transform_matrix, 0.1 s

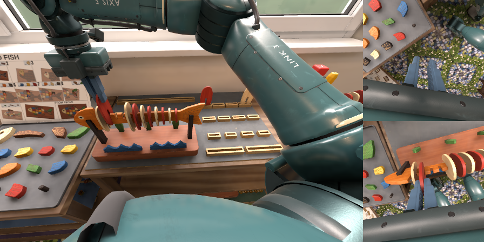R 476 50 960, -1 0 -100, -34 -94 0, 5. L 344 311 990, 1 1 -100, -92 -39 -1, 17. Base. Head -24 45. Camera 104 -33 1174, 65 -29 -71, -41 -91 0
right matrix: 0.942 -0.336 -0.007 0.476 -0.336 -0.942 0.004 0.050 -0.008 -0.001 -1.000 0.960; gripper: 0.005
left matrix: 0.389 -0.921 0.006 0.344 -0.921 -0.388 0.008 0.311 -0.005 -0.009 -1.000 0.990; gripper: 0.017
base: 0.000 0.000 0.000
head: -0.418 0.784

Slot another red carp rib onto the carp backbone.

right matrix: 0.942 -0.336 -0.006 0.476 -0.336 -0.942 0.004 0.050 -0.007 -0.002 -1.000 0.939
left matrix: 0.388 -0.921 0.006 0.343 -0.921 -0.388 0.009 0.311 -0.006 -0.009 -1.000 0.990
head: -0.417 0.784
